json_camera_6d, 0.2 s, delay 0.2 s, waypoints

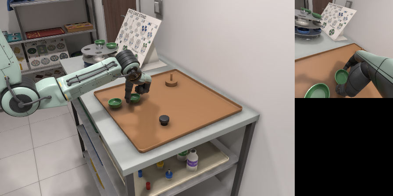R -60 -11 1050, -18 75 63, 55 -45 70, 35, tips 19 19 149, 19 93 150, 8 52 89, -13 48 80. Base. Camera 562, -3 -86 -51
{"arm": {"position": [-0.060, -0.011, 1.050], "rotation": [-0.813, -0.477, 0.333, 0.552, -0.450, 0.702], "gripper": 0.035, "thumb": [0.019, 0.019, 0.149], "index": [0.019, 0.093, 0.150], "middle": [0.008, 0.052, 0.089], "ring": [-0.013, 0.048, 0.080]}, "base": [0.000, 0.000, 0.000]}

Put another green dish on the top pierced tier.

{"arm": {"position": [-0.060, -0.011, 1.050], "rotation": [-0.812, -0.474, 0.342, 0.557, -0.449, 0.699], "gripper": 0.017, "thumb": [0.021, 0.037, 0.145], "index": [0.021, 0.074, 0.147], "middle": [0.008, 0.052, 0.083], "ring": [-0.013, 0.049, 0.074]}, "base": [0.000, 0.000, 0.000]}
